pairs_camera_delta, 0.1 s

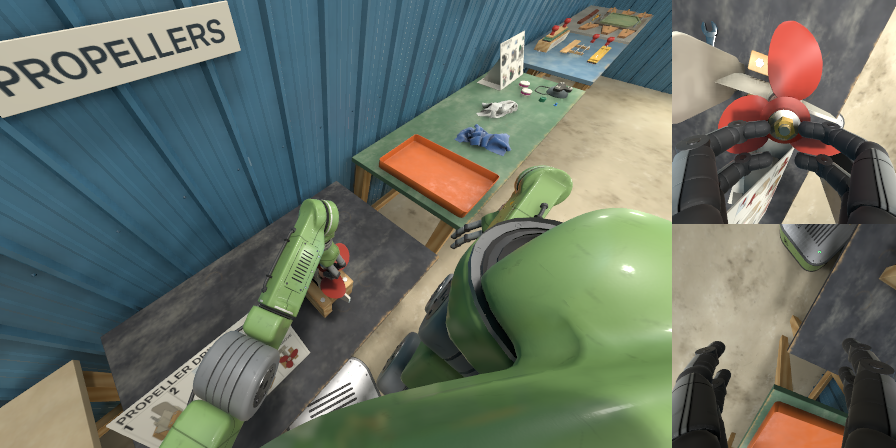R 429 69 687, 0 59 81, -95 -26 19, 126, tips 18 -74 147, 18 74 147, -18 74 147, -18 -74 147. L -39 135 714, 0 59 81, 87 39 -29, 26, tips 19 21 131, 18 -21 131, -18 -20 131, -18 20 130. Base. Camera 933, 0 -59 -81

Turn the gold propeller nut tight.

R: position x=+0 y=+0 z=+0 rotation rx=-0.1 ry=+0.0 rz=+0.0 | L: position x=+0 y=+0 z=-1 grip=-1 thumb thumb_x=+0 thumb_y=+1 thumb_z=-1 index index_x=+0 index_y=+0 index_z=-1 middle middle_x=+0 middle_y=-2 middle_z=+0 ring ring_x=+0 ring_y=+2 ring_z=+0 | base forward=+0 left=+0 turn_left=+0.0
